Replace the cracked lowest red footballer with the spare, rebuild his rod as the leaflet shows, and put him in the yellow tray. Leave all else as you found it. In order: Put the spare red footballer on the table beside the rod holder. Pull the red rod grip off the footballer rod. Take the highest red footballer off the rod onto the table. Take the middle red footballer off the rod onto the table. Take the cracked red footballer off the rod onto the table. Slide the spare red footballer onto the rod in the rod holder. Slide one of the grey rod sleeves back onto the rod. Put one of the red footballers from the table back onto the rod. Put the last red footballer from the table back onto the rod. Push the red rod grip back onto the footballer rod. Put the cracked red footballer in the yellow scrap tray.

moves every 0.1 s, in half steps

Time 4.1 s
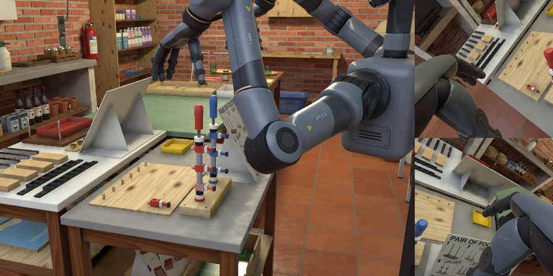C517 R526523589500600500422500563071t517487622i529605624m506544575r487540567e612505628 L483535495500600500578500437096t517513622i529394623m506393625r482393621e529562442

B500500565
L500500500 B500500571
B500500576
R502498496 B500500578
B500500579
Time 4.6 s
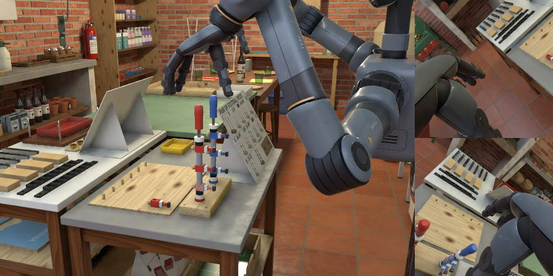C517 R511523557500600500408500539071t517487622i529605624m506544575r487540567e584505619 L496535454500600500592500461096t517513622i529394623m506393625r482393621e554562418

B500500578
B500500575
B500500570
B500500564
B500500556
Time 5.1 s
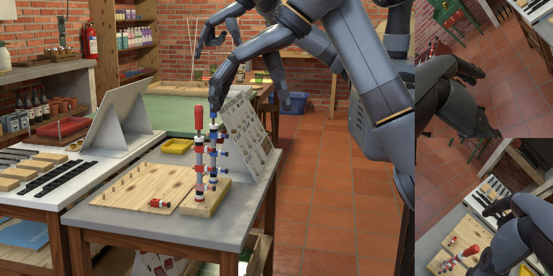C517 R506523523500600501401500513071t517487622i529605624m506544575r487540567e559505602 L519536421500600500599500487096t517513622i529394623m506393625r482393621e586562401

R501500503 B500500548
B500500538
R500500504 L498498504 B500500528
B500500516
R500500504 L497500505
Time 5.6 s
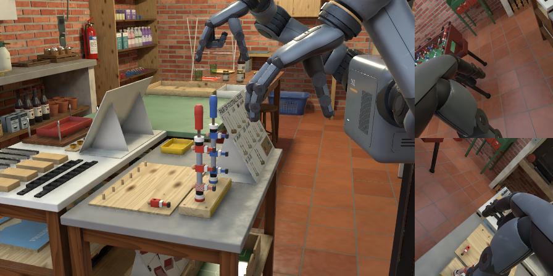C517 R506523509500600501400500502071t517487622i529605624m506544575r487540567e549505591 L531535409500600500600500498096t517513622i529394623m506393625r482393621e602562395

L498500504
hold
hold
hold
R500500500i500499501 L500500500m500501500r500501500
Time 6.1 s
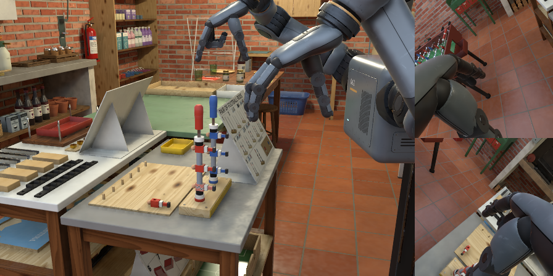C517 R506523510500600500400500502071t517487622i529605624m506544575r487540567e549505592 L530536409500600500600500498096t517513622i529394623m506393625r482393621e602562396

R500502509499504502500t500506502i499489502 L498500512500502500500t500495502i499506501m500506500r501506500e508492497
R500504518497510501500t500511502i498484502 L494502529500506500500t500489502i499511501m500512500r501512500e504488497
R497508532496518503500t500512501i499487500 L486502553500514500500i499511501m500512500r501512500e496488498
R495510545494524503500t500512500i499491499 L478504577500518500500t500489500i499512500m500512500r501512500
R494512555493530505500t500510500i499490500 L475506591500522500500t500490500i499512500m500512500r501512500
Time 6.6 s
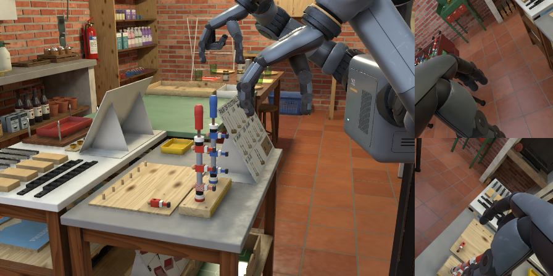C517 R505525518497600497402498517047t517502624i527587625m506544575r487540567e550505597 L526537423501600500599499487073t517499624i528410625m506409625r483409621e601558395

R495514561493534505500t500512500i499488500e521496542 L475506600499524502500t500490500i499511500m500512500r501512500
R495514563493534505500t500512500i499488500e528488542 L474506602501524503500t500489500i500505500m500506500r500505500
R495514561493534505500t500510500i500493500 L474506602502524501500t500491500i500505500m500505500r500505500
R495514561493536505500t500509500i500495500e522498536 L474506602502526501500t500499500i500502500m500501500
R494516560493536505500t500507500i500497500e527490534 L471506602502526501500t500489499i499510499m500506499r500503500
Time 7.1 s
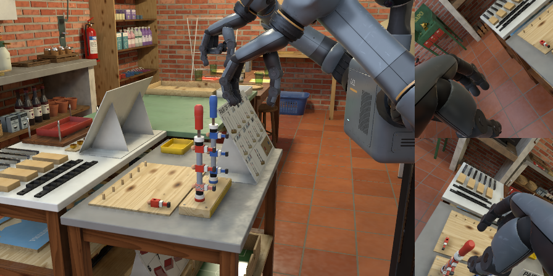C517 R503530534490599491413495549024t517518624i526573625m506544575r487540567e556505608 L519539450501600499593499464052t517488624i527420625m506419625r484420621e596547395

R494514560493534505500t500504499i499491498m500500499r500500499e528492533 L471506604502524501500t500498500i500502500m500502500
R495514561493534505500t500499500i500499500m500499500r500500499 L473504603504524502500t500491499i500505500m500504500e459450515
R495514561493534505500t500502500i500498500m500500501 L472504601504524502500t500503500i500497500m500499500e430486522
R494516560493534505500t500512498i499491498m500500498r500500498e524500528 L471506602504526502500m500499500e406512532
R492516559493534505500t500502500i500502500m500501500r500500501e527494525 L471508604502526501500
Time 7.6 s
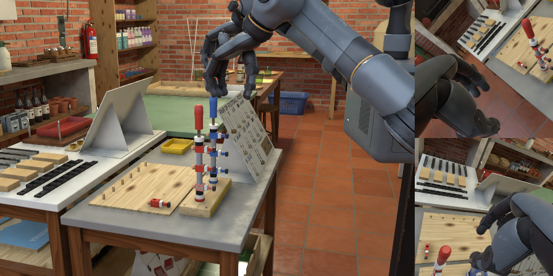C517 R501534551481597488434496575012t517526623i525564624m506544574r487540565e563504617 L512541478501600499582499443046t517484624i526422624m506421624r484420621e580538400

R494514560493534505500r500500501e524498524 L471508604501524503500
R495514561493534505500m500500501 L472506605501524503500
R497516562493534505500 L475506604502526501500
R495516561493534505500 L473506603502526501500
R494516560493536505500 L474508602501524503500
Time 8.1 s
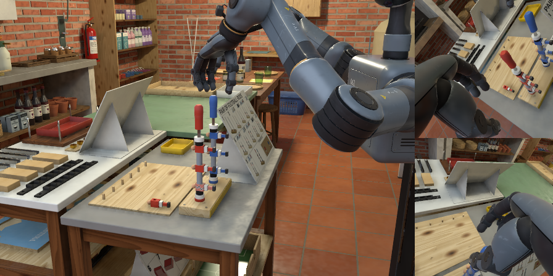C517 R500538568471595489462499592019t517522624i526571625m506544575r487540567e568506623 L504542506501600499567499426047t517485624i526421624m506421624r484420621e556541417

R495516558493536505500 L475506595501522503500
R496514559493534505500 L478504586502520501500
R496514559493534505500 L485504564502516501500
R495516558492534507500 L491502538501510503500
R495514558492534507500 L496500516
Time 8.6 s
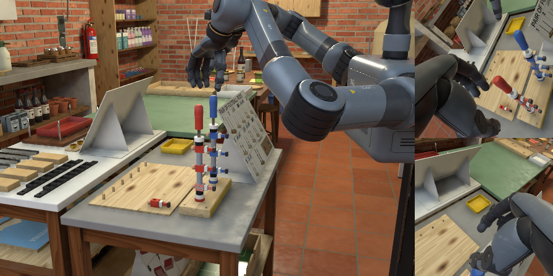C517 R498542584463592492494506600019t517522624i526571625m506544575r487540567e572509629 L500544523500600499556499417047t517485624i526421624m506421624r484420621e545541432

R496514556493534505500
R496514552493532505500 L500500500
R496514547494528503500
R497510537496520503500
R498504521497512501500
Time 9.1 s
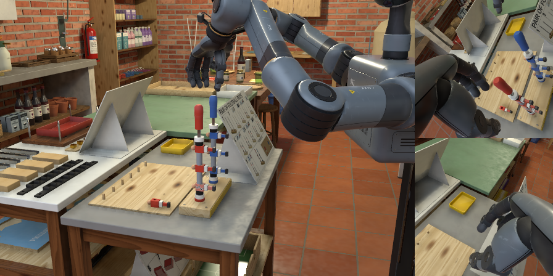C517 R496545596458591497517512598019t517522624i526571625m506544575r487540567e575512632 L500544523500600500556500417047t517485624i526421624m506421624r484420621e545541432

R500500509499506502500
hold
R501500498500500500500
hold
L497500501
L486502502
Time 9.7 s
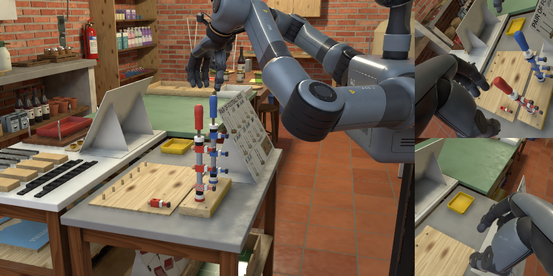C517 R496546597458590497520512597019t517522624i526571625m506544575r487540567e575512632 L499544523500600500556500417047t517485624i526421624m506421624r484420621e545541432

L471506503
L447514506
L422522511
L406526512
L399530513
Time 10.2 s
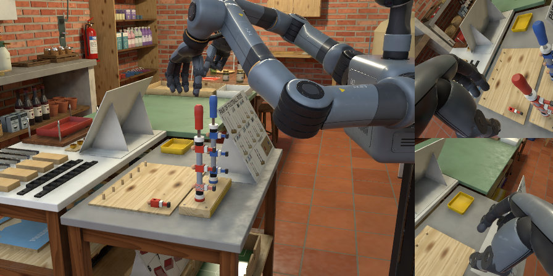C517 R496546597458590497520512597019t517522624i526571625m506544575r487540567e575512632 L483548525500600500556500417047t517485624i526421624m506421624r484420621e541541440

L401534516501504503500
L408542517500510504500
L424556517499520511500
L441568519499528515500
L462572516498532517500
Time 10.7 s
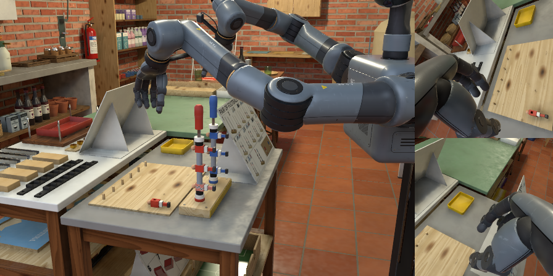C517 R496546597458590497520512597019t517522624i526571625m506544575r487540567e575512632 L460561530495600500543502410047t517485624i526421624m506421624r484420621e537543456

L481570515497534519500
L491566513498534517500
L498564512498534517500e502526501
L501564512498534517500
L500564513499534515500
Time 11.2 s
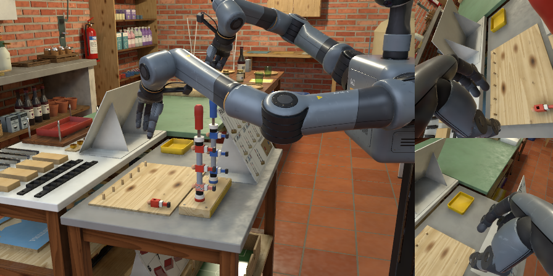C517 R496546597458590497520512597019t517522624i526571625m506544575r487540567e575512632 L456580533479598501512504401047t517485624i526421624m506421624r484420621e537551458

L500566513497534514500
L500566513497534514500t500497500i500502500m500503500r500503500
L502576514499534515500m500501500r500504500
L501586516499532515500t500488499i500506500m500503500
L503596520498526512500t500499500i500500501m500500501r500502500
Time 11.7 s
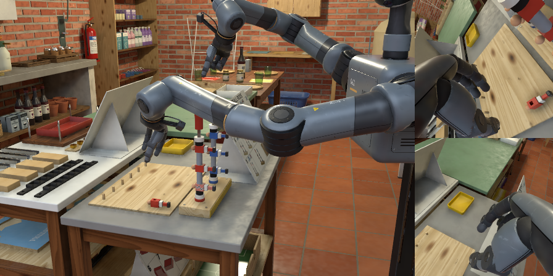C517 R496546597458591497520512597019t517522624i526571625m506544575r487540567e575512632 L456600538467594509479502402041t517481623i526424624m506423624r485424621e538560463

L506600523498518508500t500492499i500505500m500503500
L506598523t500504500i500499500m500502500
L507588522499502502500i500500499
L506562514
L505538507
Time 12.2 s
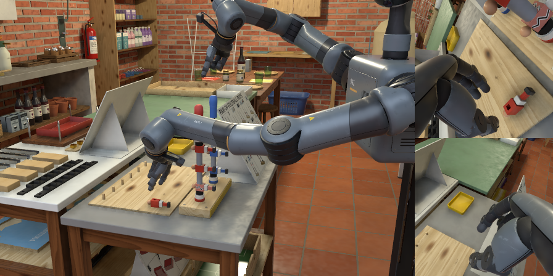C517 R496546597458591497520512597019t517522624i526571625m506544575r487540567e575512632 L457624544464593511471500404039t517481623i526425624m506425625r485424621e540568473

L503518504
Li500500501
hold
hold
hold
hold
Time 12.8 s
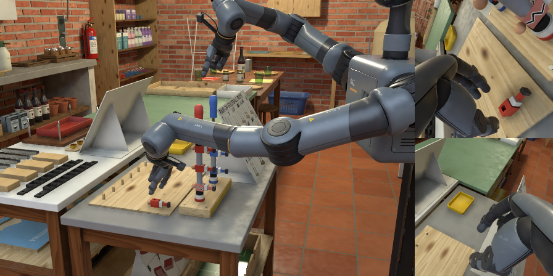C517 R496546597458591497520512597019t517522624i526571625m506544575r487540567e575512632 L457626544464593511471500404040t517481623i526425625m506425625r485424621e541569474

L500508500t500499500i500502499r500502500
L499520502t500495500i500505499m500502500r500505500
L498534504t500496500i500505500m500505500
L499544502t500494500i499506500m500507500r501506500
L501542503t500490500i499509500m500511500r501510500
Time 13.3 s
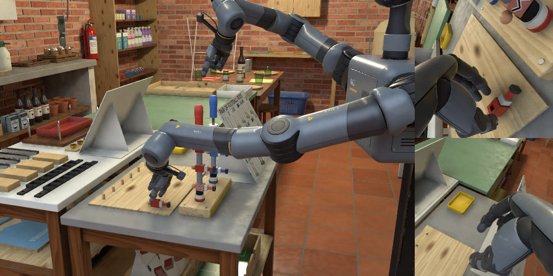C517 R496546597458591497520512597019t517522624i526571625m506544575r487540567e575512632 L457635545464593511471500404028t517476623i525432625m506431625r485431621e542569479

L500532500t500490500i499511500m500512500r501512500
L500520500t500490500i500505500m500505500r501506500
L500512500t500501500i500505500m500505500r500504500e503478538
Lt501498499i500502499m500501499r500504500e501482528
L501506498t501493497i500504498m500503498
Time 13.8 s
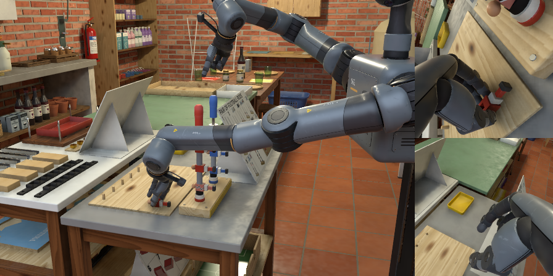C517 R497545597457590497520512597019t517522624i526571625m506544575r487540567e575512632 L457638545464593511471500404015t517471623i525439625m506439625r486442621e543565488

Lt502486496i500505498
Lt501487497
Li500506499m500503499
Lt501490497m500504499
hold
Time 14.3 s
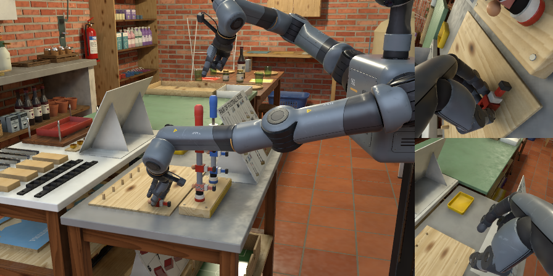C517 R497546597458590497520512597019t517522624i526571625m506544575r487540567e575512632 L457638545464593511471500404013t516469623i525439625m506438625r487444621e543565488

Lt502490497
L501504498
L501496498e496516478
L499480497e494526456
L497452496500500500500
L499434493
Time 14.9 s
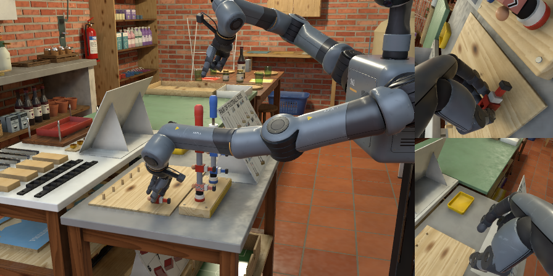C517 R496546597458591497520512597019t517522624i526571625m506544575r487540567e575512632 L457633545464593511471500404014t517469623i525439625m506438625r487444621e542569480

L502434474
L504446453
L508464428500502500500
L516482409
L537492411
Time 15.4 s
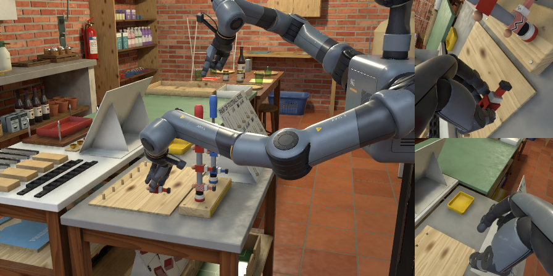C517 R496546597458591497520513597019t517522624i526571625m506544575r487540567e575512632 L459621530464593511471499404014t517469623i525439625m506438625r487444621e543572458

L564496425501502498500e538530391
L583500444
L592504458
L595504464
L598504468
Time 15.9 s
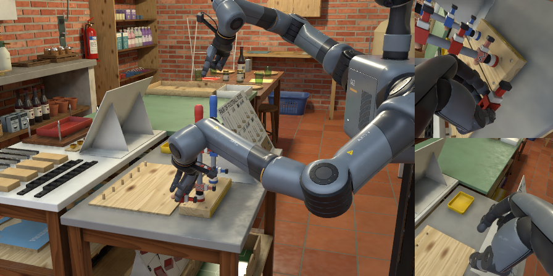C517 R496546597458591497520513597019t517522624i526571625m506544575r487540567e575512632 L481620514464593511470500405014t517469623i525439625m506438625r487444621e557580431

L600506477
L598508490
L589518515
L576530531
L552548529500500500500
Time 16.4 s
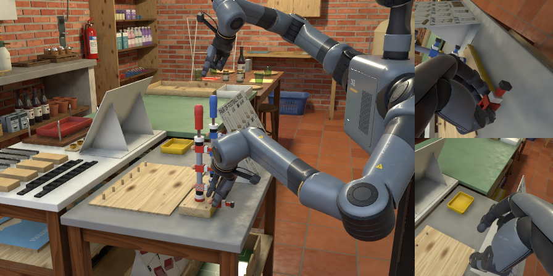C517 R496545597458591497520512597019t517522624i526571625m506544575r487540567e575512632 L507624515464593511470500405014t517469623i525439625m506438625r487444621e570585420

L529564517
L512564506
L504554502
L500536500
L502520501t501492498i500505498m500503499
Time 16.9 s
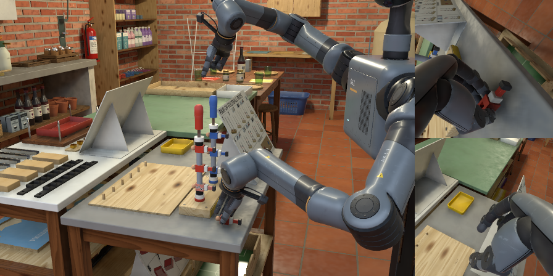C517 R496546597458591497520512597019t517522624i526571625m506544575r487540567e575512632 L510639517464593511470500405014t517469623i525439625m506438625r487444621e574591422

L500510500t500497500i500502500m500501500
Lt500501500i500499500m500499500r500499500
Lt500501500i500498500m500498500r500498500
Lt500501500i500497500m500498500r500497500
L500504500t500502500i500496501m500497500r500497500
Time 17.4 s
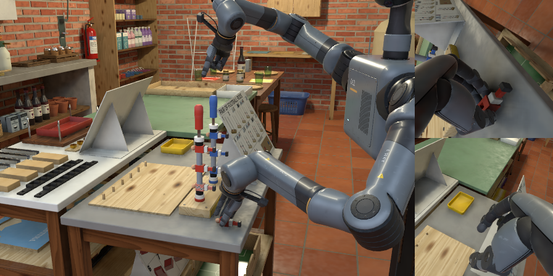C517 R496546597458590497520512597019t517522624i526571625m506544575r487540567e575512632 L510640517464593511470500405017t516471623i525438624m506437625r486442621e574591422

Lt501505500i501491501m500494500r499493500
Lt501509500i501486501m500491500r499486500
Lt500507500i502484500
Lt500504500i501485500
Lt500501500i501488500
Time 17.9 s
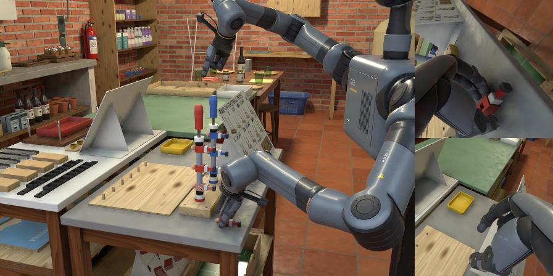C517 R496546597458590497520512597019t517522624i526571625m506544575r487540567e575512632 L510640517464593512470500405036t517479623i526427624m506427625r485428621e574591422

L500502500
L500490500
L500474500i500497501
L500444500i500504501
L499420497i499507500
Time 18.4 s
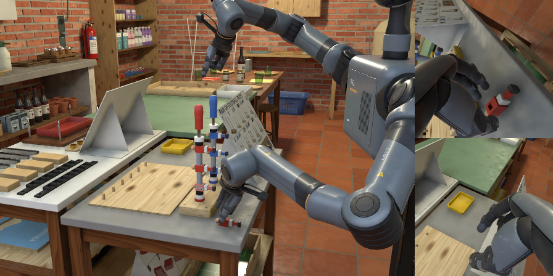C517 R496546597458591497520512597019t517522624i526571625m506544575r487540567e575512632 L510634517464593511470500405040t517480623i527420625m506427625r485427621e573589421

L495404493i499507500
L490398488
L488396485
L487396482
L486394484502496496500
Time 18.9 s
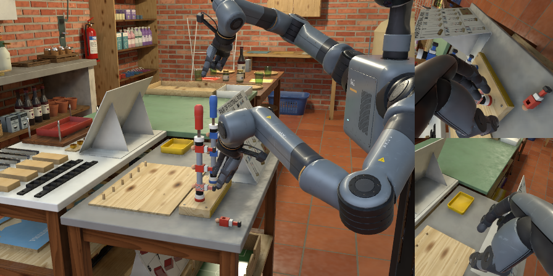C517 R496546597458591497520512597019t517522624i526571625m506544575r487540567e575512632 L508606514464593511470500405036t517480623i526427625m506427625r485427621e568579417

L483394489501490494500t500503500i500497500m500497500r500497500
L483398498500480491500t500504500i500496500m500496500r500496500
L482402504502472488500
L484412510503468486500
L486424513501468485500
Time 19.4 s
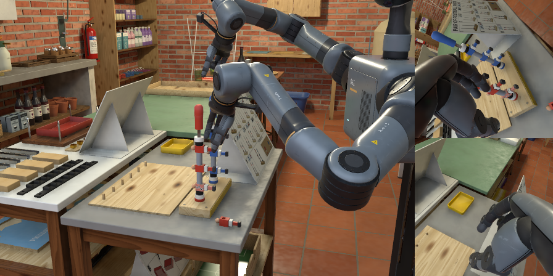C517 R496546597458590497520512597019t517522624i526571625m506544575r487540567e575512632 L503579513471596506490503401043t517483623i526423625m506423625r485423621e559568420

L488436514501466485500
L489444517503466486500
L489448517504466484500
L488450519504466484500
L488452519503466486500
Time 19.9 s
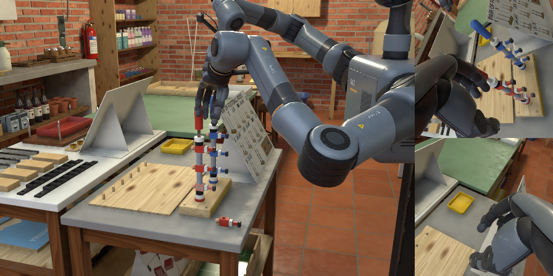C517 R496546597458590497520512597019t517522624i526571625m506544575r487540567e575512632 L501563517485599501523504403044t517483623i526423625m506423625r485423621e551560426

L489454521501468485500
L486456531501468485500
L481460542502468488500
L475474561503474490500
L472494576502482492500t500496500i500503500m500503500r500503500
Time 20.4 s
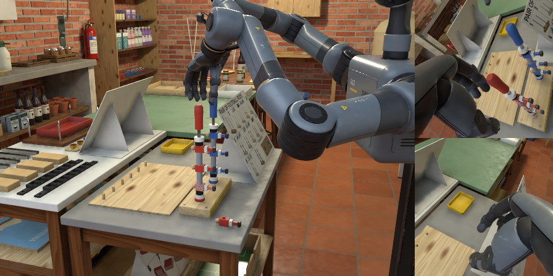C517 R496546597458590497520512597019t517522624i526571625m506544575r487540567e575512632 L496553528499600500550500414044t517483623i526423625m506423625r485423621e542551438

L474520577t500495500i500502500m500502500r500504500
L479544566t501488498i500506499m500504499
L487558543501500503500t500498500i500502500m500501500
L496562521t500494499i500505499m500503499e503526504
L503558508t499505501i500499500m500501500e506526492
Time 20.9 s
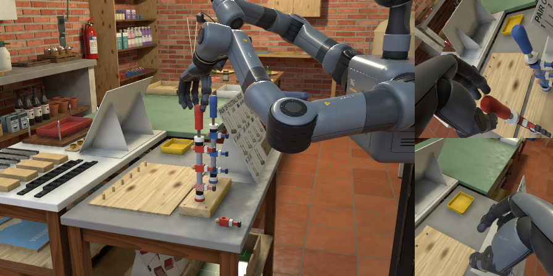C517 R496546597458591497520512597019t517522624i526571625m506544575r487540567e575512632 L491564542501600500554499416032t517476623i526428624m506427624r485427621e539553448

L503550504t500501501i500502500m500502500r500503500e506526492
L501536503t500496501i499506501m500507501r501509500e505520496
L501518503t500490500i499510500m500511500r501511500e502508496
L502508501t500496500i500501500m500501500r500505500
Lt501488497i500504499m500502499r500503500
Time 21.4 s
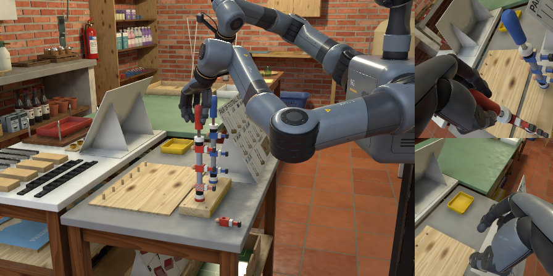C517 R496546597458591497520512597019t517522624i526571625m506544575r487540567e575512632 L492572543500600500554500416020t517472624i525436625m506435625r486437621e540557447

Lt502479493i499508497m500503498
Lt503473489i499513495m500507497
Lt503477491
Lt503476491i499513496m500508498r500502500
L496496503
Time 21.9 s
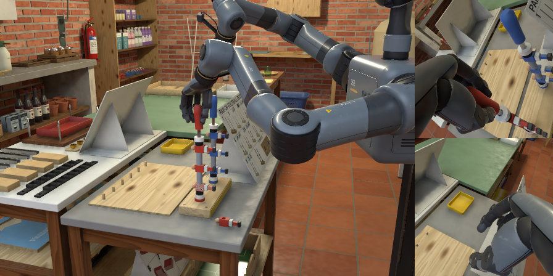C517 R496545597458590497520512597019t517522624i526571625m506544575r487540567e575512632 L492572543500600500554500416014t517467623i525437624m506435624r486438621e540557446

L497490501
L497484501i499512496m500507497
L499472502t503478491i499511496
L499460502t503479492
L499446502t503480492m500507497
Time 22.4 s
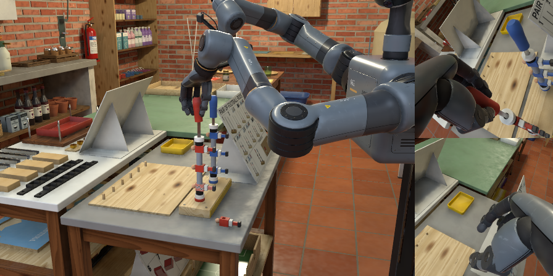C517 R496546597458591497520512597019t517522624i526571625m506544575r487540567e575512632 L492565543500600500554500416014t517466622i525437624m506435624r486439621e539554447

L500438500t503481493i499511496
L496438491
L489448478
L478472455
R501500498 L467494433t503480492
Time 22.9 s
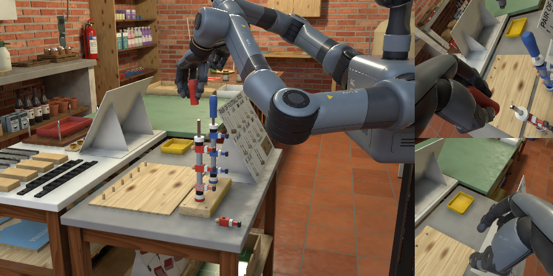C517 R496546598458590497520513597019t517522624i526571625m506544575r487540567e575512632 L488553536500600500553500416014t517466622i525437624m506435624r486439621e539547447

R506502489500502500500e499492497 L458506417
R512504477501506503500e495490493 L454508411
R521506455500508504500e489482483 L455510409
R532508438499512506500e484472474 L457510410
R540510424501516507500e479462462 L456508412
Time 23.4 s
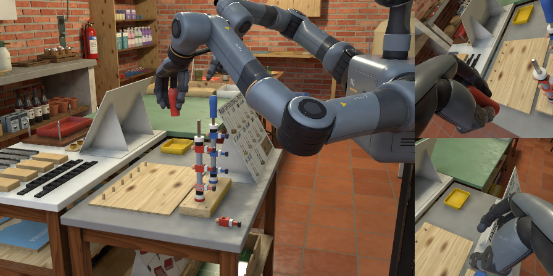C517 R502547587454589501527514595020t517522624i526571625m506544575r487540567e573508629 L476555512500600500554500416014t517466622i525437624m506435624r486439621e543549436

R543514414501516507500e477454450 L456510412498500499500t503479492i499513496m500509497
R542518411500516509500e475450440 L455510409
R539522412500518509500t500502500i500498500e473448430 L455510409
R532532413499518506500t500504500e472450415 L456510412
R520542414500516504500t500509499i499493499m500500498r500500498e471454404 L456508412t503480493
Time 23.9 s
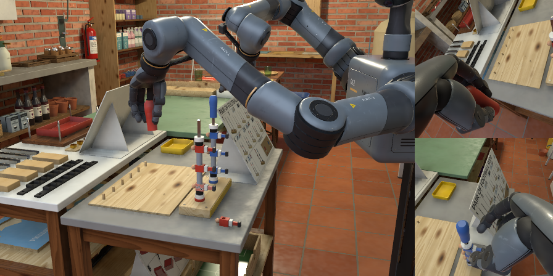C517 R512554563448585510541515590016t517524624i526570625m506544575r487540567e566494611 L464558487500600500553500416014t517466622i525437624m506434624r486439621e546549431

R508550416500514504500t500501500i500499500m500500501r500501500e470464397 L458506417
R499556420500514504500t500498500m500500501r500500501e462488404 L464508430
R496554430500512504500m500500501r500500501e458510420 L474506450t503481493i499511496m500508497
R496550444498508504500e463520436 L483502471
R498536461499506502500 L494500490
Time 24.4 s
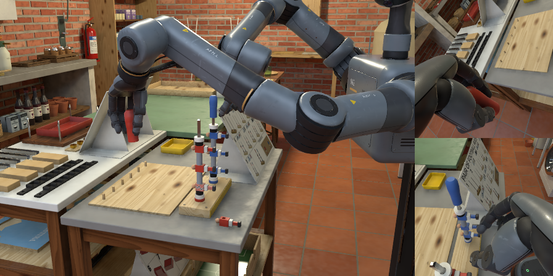C517 R511568544446582517551516585016t517524623i526569625m506544575r487540567e556492586 L456560472500600500554500416014t517466623i525437624m506435624r486439621e546546431

R500520475499504502500 Lt503482494
R502508488
hold
hold
R499500502 L500500500
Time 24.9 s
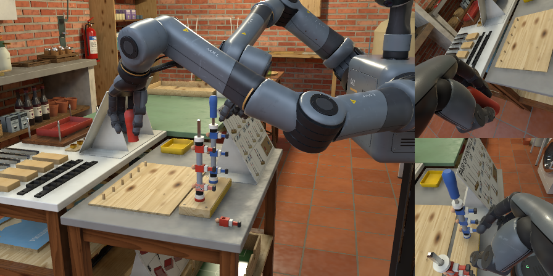C517 R511570542445582517552517584016t517524623i526569625m506544575r487540567e554494582 L456560473500600500554500416014t517467623i525437624m506435624r486439621e546546431

hold
Li499510497
R498504499
R494514499
R488530498 Lt503483494
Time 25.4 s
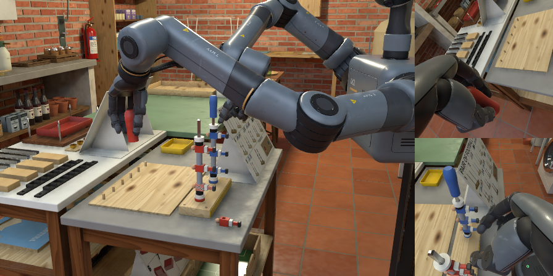C517 R510572541445582517552517584016t517524623i526569625m506544575r487540567e553495582 L456560472500600500554500416014t517466623i525437624m506435624r486439621e546546431

R479550493
R471566491
R465574493
R462566500t500502500i500499500
R459548506t501506499i500496499m500500498r500500498
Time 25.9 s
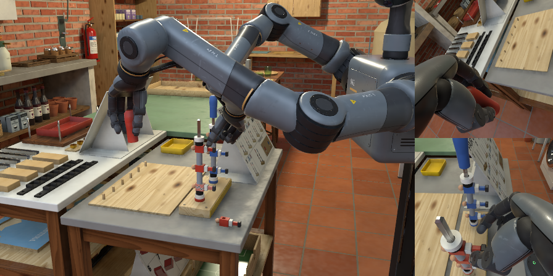C517 R501589540445582518552517584015t517525623i525568625m506544575r487540567e546505576 L456560472500600500554500416014t517466623i525437624m506435624r486439621e546546431

R463530510t500505500i500496500m500499500r500500501
R472520510t499509500i499492500m500500501r500500501
R481510506t500501501i500497501m500500501r500500501
R489504503t501503499i500498499m500500499r500500499
R494502503t502506498i500495498m500500497r500500497
